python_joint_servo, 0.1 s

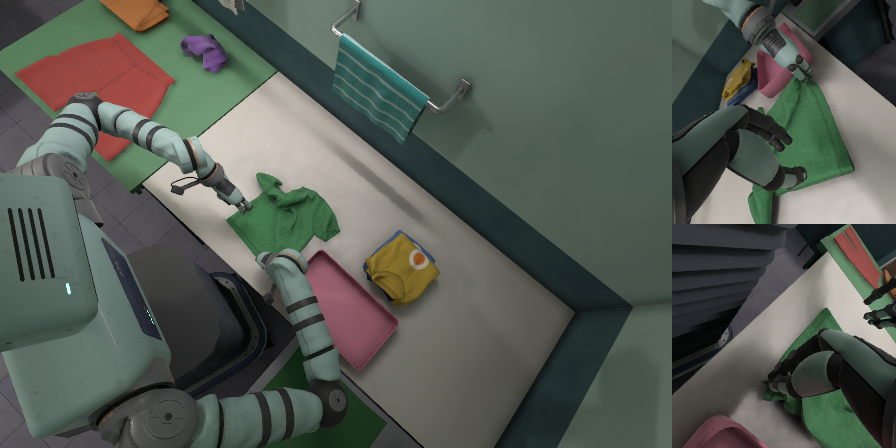R joints 60 39 -70 111 93 -77 -5, 350 -29 25, 6 -20 -98, -27 94 -21, 0, tips 12 34 105, 18 41 105, 3 40 106. L joints 21 61 -30 136 78 -73 22, 348 166 84, 1 0 -100, -51 86 0, 31, tips 13 -18 104, 18 -61 105, 4 -62 105. Torso joints 225. Base. Camera 323 -230 1037, 24 22 -95, 85 -52 10
right.servo_j([1.041, 0.678, -1.220, 1.942, 1.622, -1.350, -0.090])
right.gripper.move(0.000)
right.move_thumb(0.012, 0.034, 0.105)
right.move_index(0.018, 0.041, 0.105)
right.move_middle(0.003, 0.040, 0.106)
left.servo_j([0.365, 1.072, -0.523, 2.381, 1.364, -1.276, 0.377])
left.gripper.move(0.031)
left.move_thumb(0.013, -0.018, 0.104)
left.move_index(0.018, -0.061, 0.105)
left.move_middle(0.004, -0.062, 0.105)
torso.move(0.225)
base.move(0.000, 0.000, 0.000)

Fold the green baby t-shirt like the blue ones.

right.servo_j([1.040, 0.677, -1.220, 1.940, 1.621, -1.350, -0.093])
right.move_thumb(0.019, 0.072, 0.081)
right.move_index(0.014, 0.016, 0.090)
right.move_middle(0.005, 0.025, 0.097)
left.servo_j([0.358, 1.031, -0.581, 2.334, 1.380, -1.243, 0.205])
left.gripper.move(0.034)
left.move_thumb(0.013, -0.016, 0.105)
left.move_index(0.018, -0.063, 0.105)
left.move_middle(0.004, -0.063, 0.105)
